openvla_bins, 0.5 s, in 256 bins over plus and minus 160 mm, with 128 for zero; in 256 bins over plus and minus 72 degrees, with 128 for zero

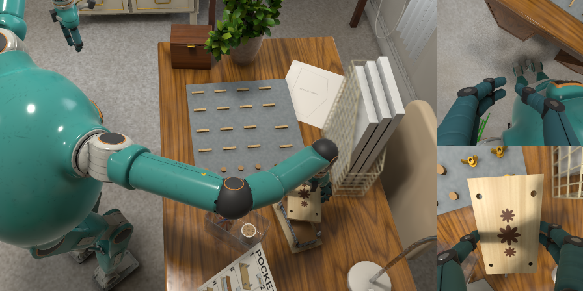R 259 145 1333, -4 54 84, 99 11 -2, 93, tips 0 -57 145, 12 53 147, -12 53 147. L -418 -299 1304, -6 54 84, 51 74 -44, 14, tips 0 16 146, 12 -14 147, -12 -14 147. Base. Camera 1271, 5 -54 -84

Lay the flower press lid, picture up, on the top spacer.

145 158 114 129 108 97 158 128 128 128 128 128 128 128 128 128 128 128 128 128 128 128 29 128 128 128 128 128 128 128 128 128 128 128 128
